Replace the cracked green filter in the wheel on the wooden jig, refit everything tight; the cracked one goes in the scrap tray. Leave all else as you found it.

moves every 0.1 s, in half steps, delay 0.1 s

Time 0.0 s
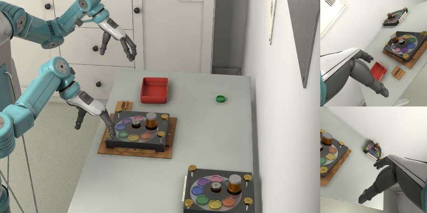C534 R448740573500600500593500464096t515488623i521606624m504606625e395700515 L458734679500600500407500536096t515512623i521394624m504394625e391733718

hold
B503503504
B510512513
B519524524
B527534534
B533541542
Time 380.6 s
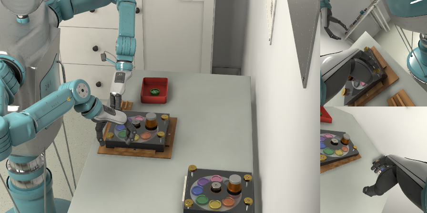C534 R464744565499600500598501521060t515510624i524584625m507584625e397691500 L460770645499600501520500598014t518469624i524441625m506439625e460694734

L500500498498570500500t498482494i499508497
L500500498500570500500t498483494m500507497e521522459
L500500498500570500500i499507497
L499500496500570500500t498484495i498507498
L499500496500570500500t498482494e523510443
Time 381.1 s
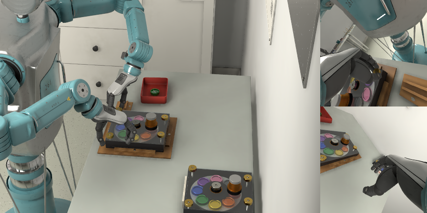C534 R464744565499600500598501521060t515510624i524584625m507584625e397691500 L460770645500600500573500569015t518469624i524441625m506439625e465700725

L499500496500568500500t498480494i498508498m499508497
L499500496500568500500
L498500496500570500500t497481494i499509497e516502435
L498500496500570500500t495483494m500507497
L498500496500570500500t494485495i499508497m500506498
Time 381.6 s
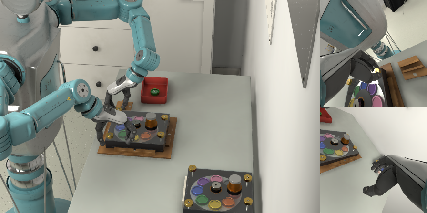C534 R464744565499600500598501521060t515510624i524584625m507584625e397691500 L460770645499600499599501515014t519468624i524439626m506439625e470702711

L498500496500570498500t494486495m500505498e509498440
L498500498500560498500t493487496
L500500500500478500500
Lt492488496m501505498
hold
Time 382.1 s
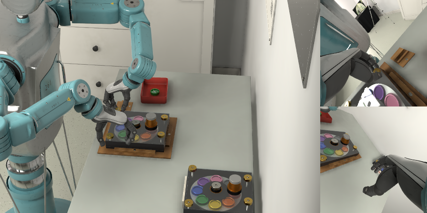C534 R464744565499600500598501521060t515510624i524584625m507584625e397691500 L460770645499600499598500478014t519468624i524439625m505439625e472702702

hold
Li499506498
Lt497493498i499504499m500503499
L500500500500498500500t500499500i500501500m500501500
Lt500501500i500499500m500499500
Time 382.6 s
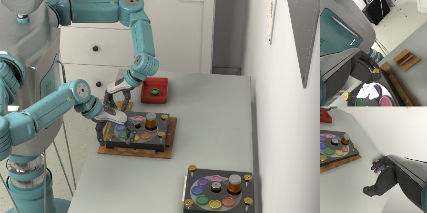C534 R464744565499600500598501521060t515510624i524584625m507584625e397691500 L460770645499600499599501488015t517469624i524440625m507438625e471703705

L500500500502502500500t499501500i500499500m500498500
L500498500t499502500i500498500m500498500
L500494500t499502500i500497500m500497500
L498488500t498508500i500491500m500493500
L498482500t498506500
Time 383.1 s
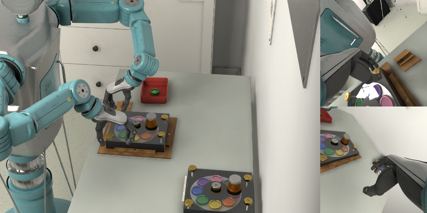C534 R464744565499600500598501521060t515510624i524584625m507584625e397691500 L460769645499600499599501488021t517472625i524437626m507435626e471702704

L500476502500492500500t498502500i499497500m500498500e499482510
L503468506500478500500t499505500i499495500m500495500e495478527
L508456515500458502500t500510500i500490500m500490500e490474550
L513442527500438502500t500514500i500486500m500487500e481468575
L519434538500426500500t500510500e468464599
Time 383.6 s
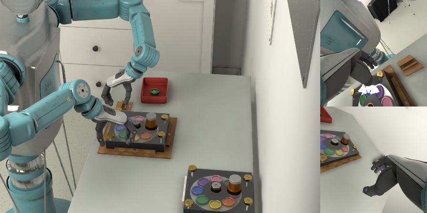C534 R464744565499600500598501521060t515510624i524584625m507584625e397691500 L460762646499600499600501504041t515481625i524425626m507425626e470698710

L525434551500422500500e455466608
L530440563502420502500e445470608
L535450570502420502500e435478605
L538460574500420500500e424488602
L538470580500422500500e419496593
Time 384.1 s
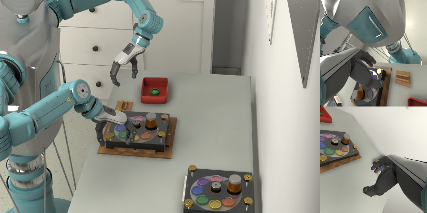C534 R464744565499600500598501521060t515510624i524584625m507584625e397691500 L467746660499600500574501568060t515490625i524416626m507416626e458690737

L539482582500422500500e416498581
L540494578502420500500e418506569
L533506566502428500500e426512556
L524516549500444500500
L516516528500464500500
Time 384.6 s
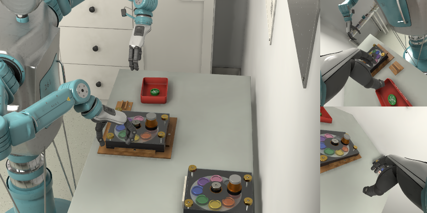C534 R464744565499600500598501521060t515510624i524584625m507584625e397691500 L477742680500600499512501599060t515491625i524416626m507416626e437690757

L505510511502482500500
hold
L500500500500500500500
hold
hold
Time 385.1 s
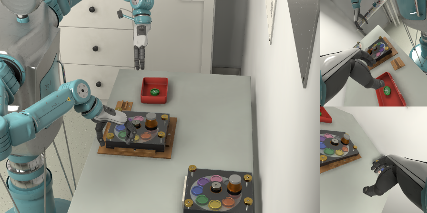C534 R464744565499600500598501521060t515510624i524584625m507584625e397691500 L479744684500600500495500600060t515491625i524416626m507416626e432692760

hold
hold
hold
hold
hold
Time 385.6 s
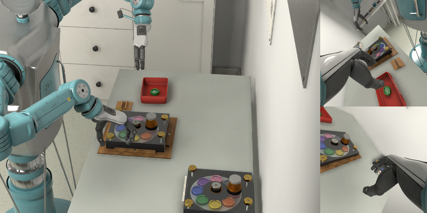C534 R464744565499600500598501521060t515510624i524584625m507584625e397691500 L479744684500600500495500600060t515491625i524416626m507416626e432692760

hold
hold
hold
hold
hold
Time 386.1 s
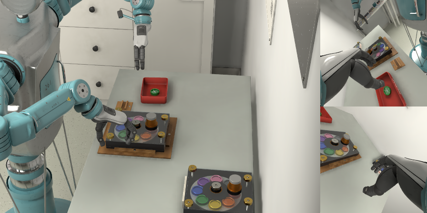C534 R464744565499600500598501521060t515510624i524584625m507584625e397691500 L479744684500600500495500600060t515491625i524416626m507416626e432692760

done
